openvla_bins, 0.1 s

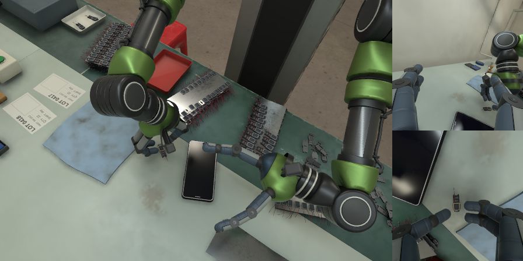R -88 39 678, -9 54 84, -90 32 -30, 21, tips 0 -20 130, 12 19 130, -12 18 131. L 38 97 485, -99 10 -12, -14 -91 39, 126, tips 0 71 146, 12 -72 147, -12 -72 147. Camera 621, 9 -54 -84

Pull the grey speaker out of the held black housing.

128 128 129 128 128 128 44 128 128 128 128 128 128 128 128 128 128 128 128 128 128 128 255 128 126 128 128 129 128 128 129 128
